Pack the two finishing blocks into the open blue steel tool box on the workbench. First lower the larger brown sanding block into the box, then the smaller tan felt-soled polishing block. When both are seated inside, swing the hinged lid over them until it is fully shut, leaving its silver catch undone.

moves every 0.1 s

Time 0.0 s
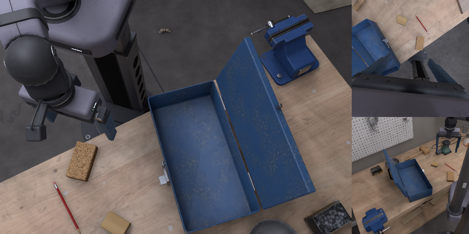C570 R447680310500600500404500530128e424596382

R500500500500500500468
R497508500
R492521499500499500500
R487535499
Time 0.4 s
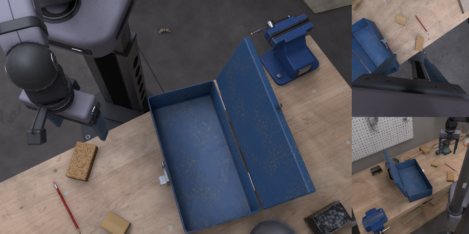C570 R445686309500600500404500529096e424596381

R483546498500499500500
R482551498500498500500
R482552499500498500500
R483553499499498500500
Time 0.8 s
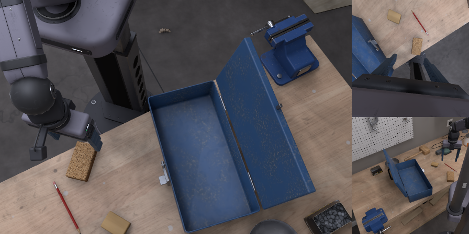C570 R437708309500600501404500526096e424599375

R485553499499498500500
R486553498
R486553498500498500500
R487548499
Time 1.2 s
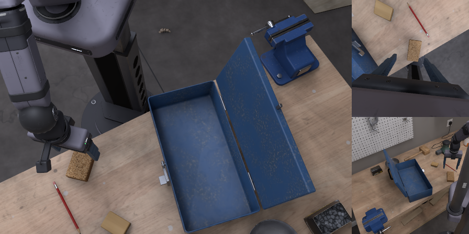C570 R431731308500600501403500523096e423605363

R490540499499499500500
R493530500499499501500
R495520500
R497511499
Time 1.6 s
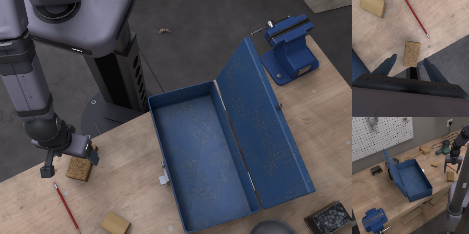C570 R428743308500600501403500522096e423611355

R499504500
hold
hold
R500502500
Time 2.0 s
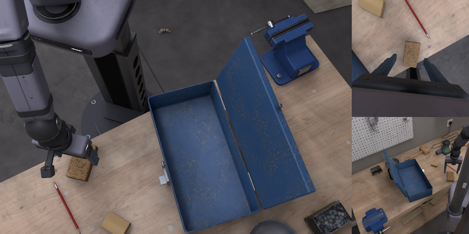C570 R428744308500600500403500522096e423611354

R499513500
R498524501500499499500
R498528501
R499527500
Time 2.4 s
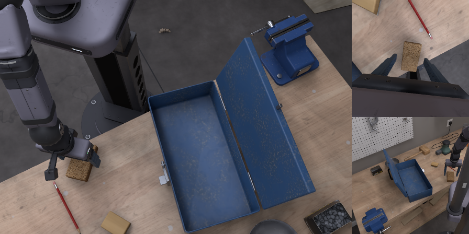C570 R428752308501600500402500522096e423616349

R500521500
R500514501
R500507500
hold
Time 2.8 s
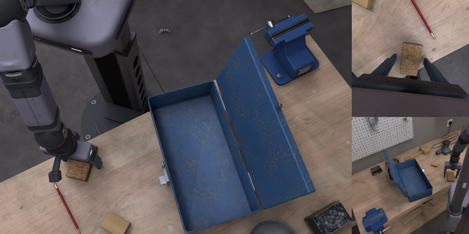C570 R428759308501600500402500522096e423621345

hold
R500499500500500500460
R500499500500500500460
R500500500500500500475
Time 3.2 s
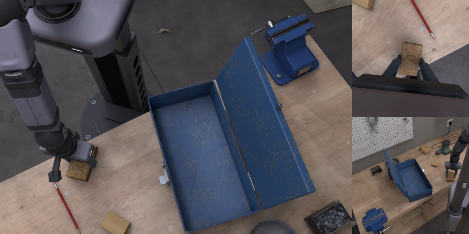C570 R428759308501600500402501522061e423621345

hold
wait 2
R501487500500500500504
R504473500500499500500
R513461500500496500500
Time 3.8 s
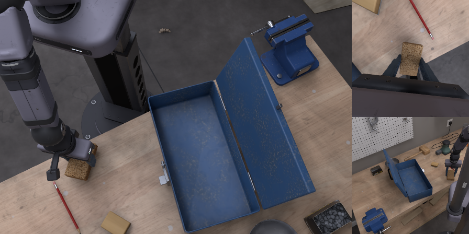C570 R429751308501600500402501520061e424617349

R522457500500494500500
R532458498500493501500
R538462498500492500500
R544469498501492500500
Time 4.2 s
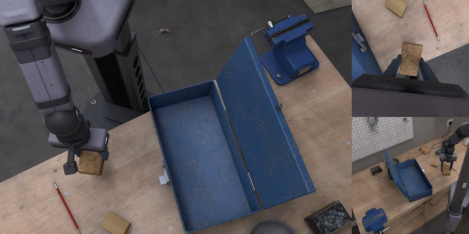C570 R443734308500600499400500509061e429608359

R547475497501492499500
R550480497500492499500
R552484497500493499500
R554489497500493500500
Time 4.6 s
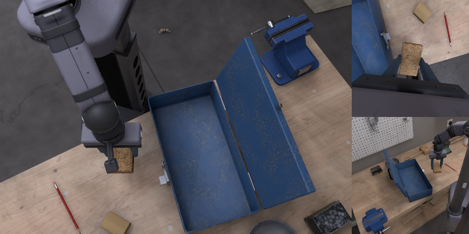C570 R462726307500600500400500499061e437608362

R554492497500492500500
R554495497500492499500
R554496497500492499500
R554498497500492499500
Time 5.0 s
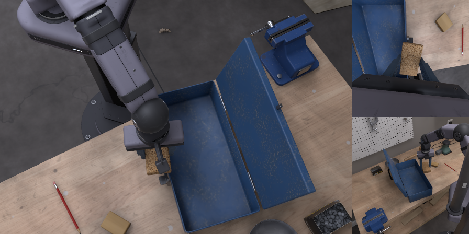C570 R489723306499600500401499486061e448614360

R555500496500492499500
R554502496500492499500
R551504497500493500500
R542509498500494500500
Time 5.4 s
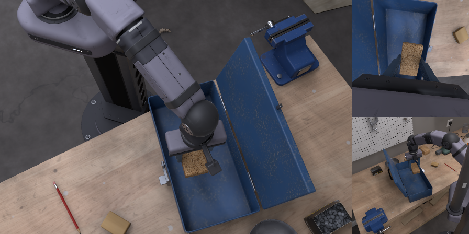C570 R511725305499600500403499475061e460627357

R531514498499496499500
R518514498499498499500
R508511498500499499500
R502506499
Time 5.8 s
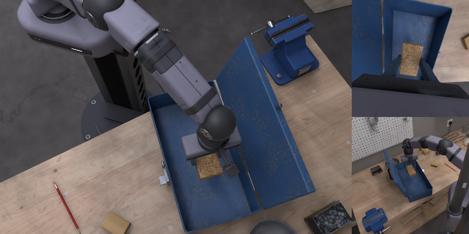C570 R518730304499600500404499472061e466637356

hold
hold
hold
R500500500
R500507500
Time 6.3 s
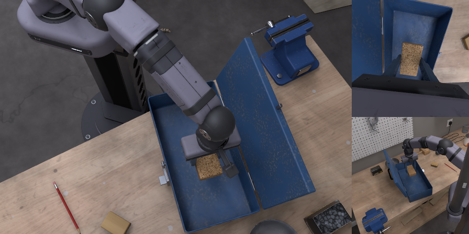C570 R518730304500600500404500472061e466637356

R500519499
R500530499
R500538499
R500539499
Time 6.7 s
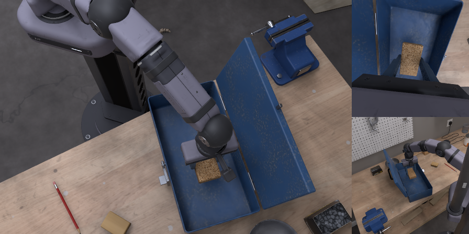C570 R518742304499600500404500472061e468643354

R500535499
R500529499499500499500
R500523500
R500517500
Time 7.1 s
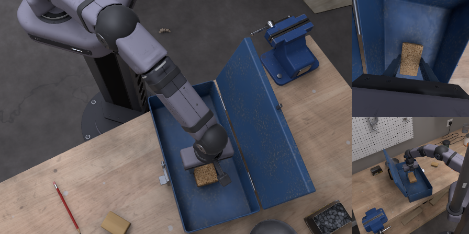C570 R518755304500600500404500472061e469650352

R500511500
R500506500
hold
hold
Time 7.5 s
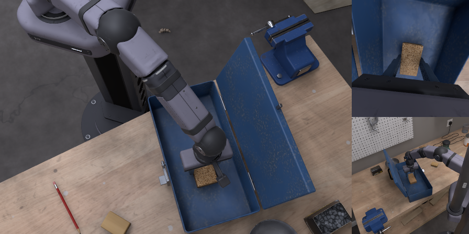C570 R518758304500600500404500472061e469652352

R500500500
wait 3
R500500500500500500523
hold
hold
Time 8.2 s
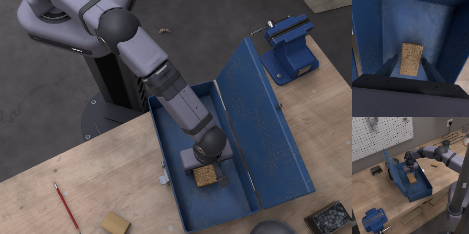C570 R518758304500600500404500472084e469652352

hold
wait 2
R500489500
R500475500500499500500
R500461500499497500500
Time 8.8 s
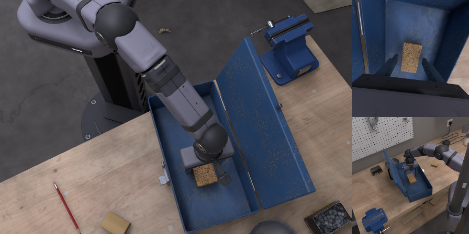C570 R518751304501600499404500471084e469648353

R498452500499494500500
R494449496499490499500
R486452491498488499500
R474464484498488498500
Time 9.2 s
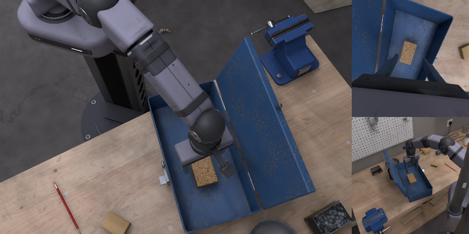C570 R514730301503600496410501457084e464634355

R463478477498488498500
R458493473498488499500
R456501471498488499500
R456505471498488499500
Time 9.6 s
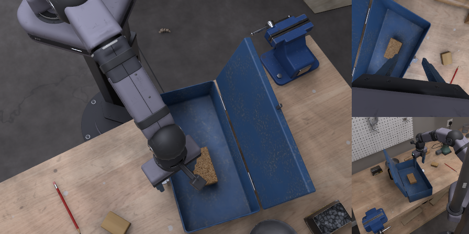C570 R496727289506600495419502441084e453626352

R456505472498488499500
R456506472498488499500
R455506472497487498500
R456507472497487498500
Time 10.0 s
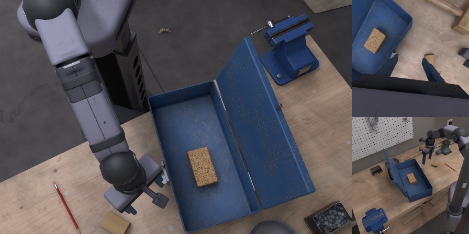C570 R477730277510599493432502427084e443627346

R456509472497488499500
R459513473498488499500
R462517475498489499500
R470520480498491499500
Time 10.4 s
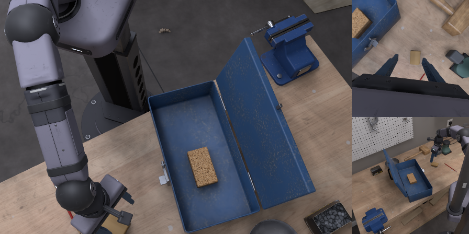C570 R459736265514599492445501416084e434632339

R479521486498492499500
R489518493498495499500
R496513497498498500500
R499506499
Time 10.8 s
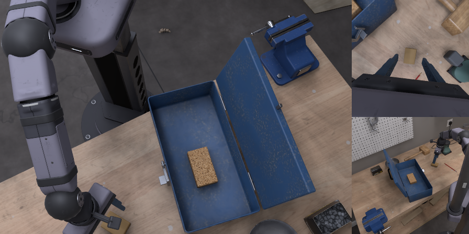C570 R455743263515598491451500413084e431638336

R500502500
R500500500500500500500
R500500500
R500502500
R501513501
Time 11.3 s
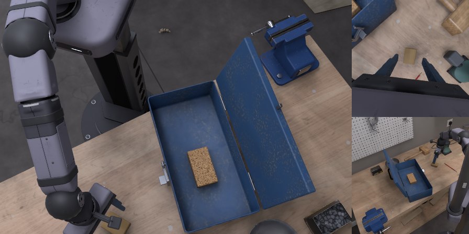C570 R455743263515598491451500413084e431638336

R502525500
R502530499
R502528499
R501522500500499500500
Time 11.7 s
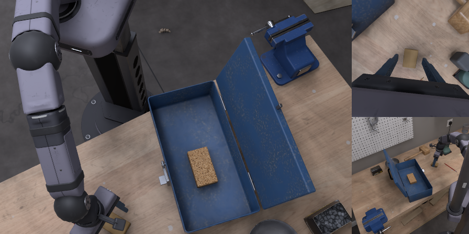C570 R456755263515599491451500413084e432645333

R501514499
R501507499
hold
hold
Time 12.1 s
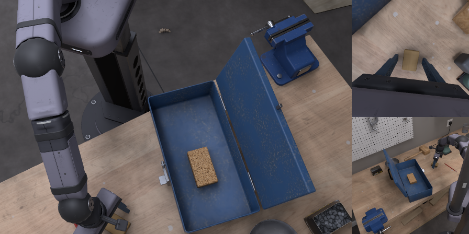C570 R456759262515599492452500412084e432649332

R499499500500501500460
R499500500500501500460
R500500500500500500475
hold
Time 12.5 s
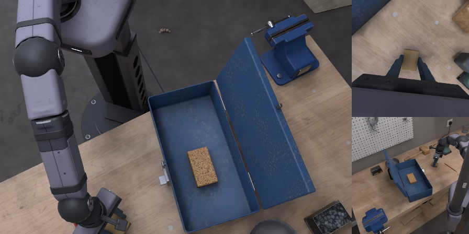C570 R456759262515599491451500413049e432648333

hold
hold
R500500500500500500504
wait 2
R500487500
R502473502500502500500
R507461510500505500500
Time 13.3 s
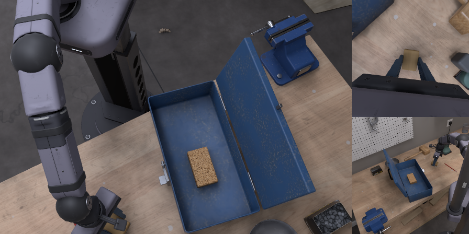C570 R457753263515598491450500413049e432644334

R513456519500509500500
R519456525501511500500
R523462530501512500500
R526469535501512500500
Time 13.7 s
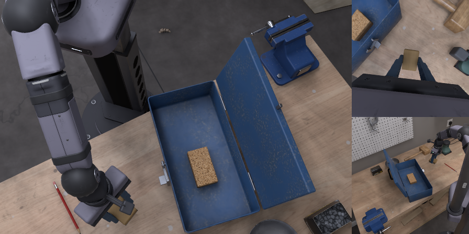C570 R464735273514598488437499422049e435626344

R528474538501512500500
R530480540501512500500
R531485541501512500500
R532488542501512500500
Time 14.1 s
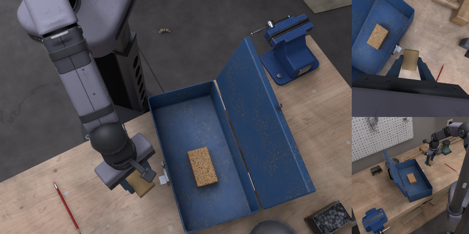C570 R476726290511598486424500435049e440614357

R532491542501512500500
R532494543501512500500
R532496543501512500500
R532498542500512500500
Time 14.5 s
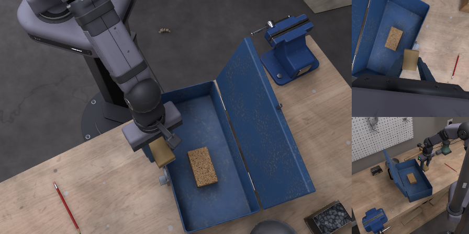C570 R490723308508598485414499449049e446608368

R532500543500512499500
R531502542501512499500
R530504540501512500500
R525510533501510500500
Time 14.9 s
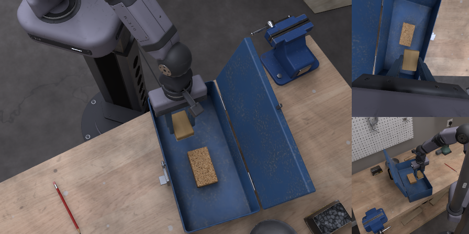C570 R504723327506598483406499466049e452607376

R519514525500507499500
R510514514
R504511506501501500500
R501507501
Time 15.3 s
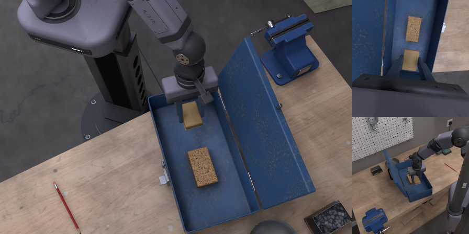C570 R509729334505598483404500472049e457609378

hold
hold
hold
R500512500
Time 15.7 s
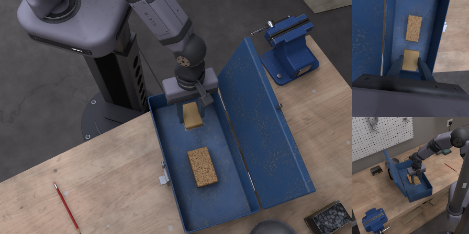C570 R509730334505599484404500472049e457610377

R501526499
R501536499
R501539498499501499500
R500537499
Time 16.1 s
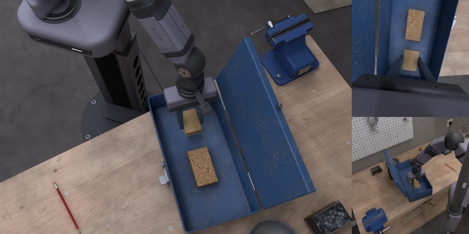C570 R509744333505599484404500472049e463616373

R500532500
R500525500
R500520500
R500514500
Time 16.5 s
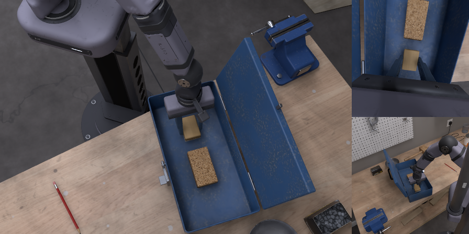C570 R509756333505598483404500473049e468623370

R500509500
R500504500
hold
hold
